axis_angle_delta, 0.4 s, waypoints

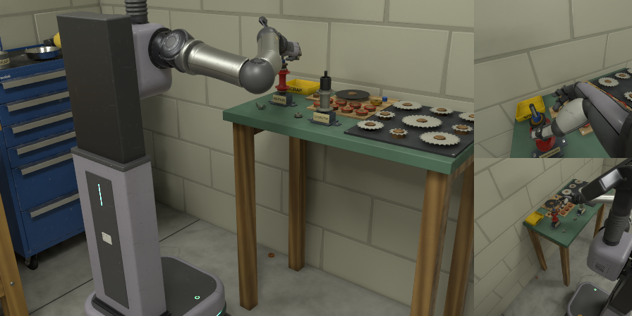R 488 -234 1047, 55 65 -52, 76 -65 -2, 57, tips 13 -1 105, 16 82 105, 3 54 97, -9 41 88. Base. Camera -960 -1235 1390, 70 60 -38, 64 -77 -3

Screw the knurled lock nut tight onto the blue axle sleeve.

position: 0.0 0.0 0.0; gripper: 8.1; thumb: 0.0 -0.9 -0.2; index: 0.2 0.7 0.0; middle: 0.0 3.6 0.9; ring: -0.1 4.9 1.5
base: 0.0 0.0 0.0
